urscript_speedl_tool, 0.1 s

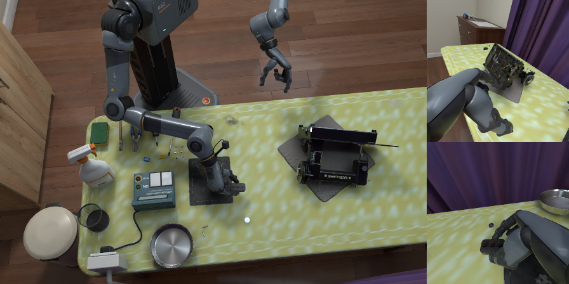R 61 1193 382, 68 73 -6, -19 10 -98, 13, tips 15 25 123, 25 64 125, 6 45 63, -14 42 56. L 212 1066 734, -24 71 -66, -96 -9 25, 50, tips 17 -1 123, 28 -91 125, 6 -44 75, -13 -40 67. Camera 1994, -1 90 43, 100 1 0

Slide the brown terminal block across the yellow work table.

speedl(in_tool([-0.003, -0.209, 0.034, -0.40, 0.03, 0.33]), a=5) # right
rq_move(254) # right
set_thumb([0.000, 0.000, 0.000]) # right
set_index([0.000, 0.000, 0.000]) # right
set_middle([0.000, 0.000, 0.000]) # right
set_ring([0.000, 0.000, 0.000]) # right
speedl(in_tool([-0.030, -0.001, 0.032, 0.16, -0.08, -0.04]), a=5) # left
rq_move(123) # left
set_thumb([0.000, 0.000, 0.000]) # left
set_index([0.000, 0.000, 0.000]) # left
set_middle([0.000, 0.000, 0.000]) # left
set_ring([0.000, 0.000, 0.000]) # left
